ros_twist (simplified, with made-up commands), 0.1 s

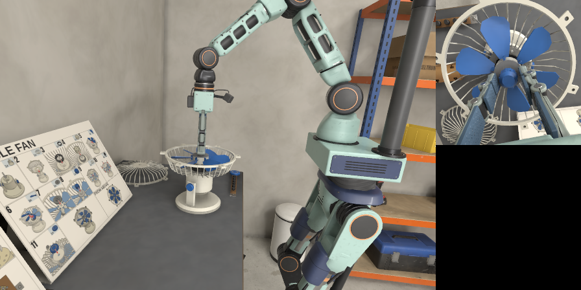R 489 90 211, -1 0 -100, -14 99 0, 39. Base. Camera 369 941 449, 7 -96 -26, -99 -10 7

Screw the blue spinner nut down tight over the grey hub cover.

twist: {linear: {x: 0.000, y: 0.000, z: 0.000}, angular: {x: -0.01, y: 0.00, z: 0.12}}
gripper: {position: 0.039}
cmd_vel: {linear: {x: 0.000, y: 0.000}, angular: {z: 0.00}}
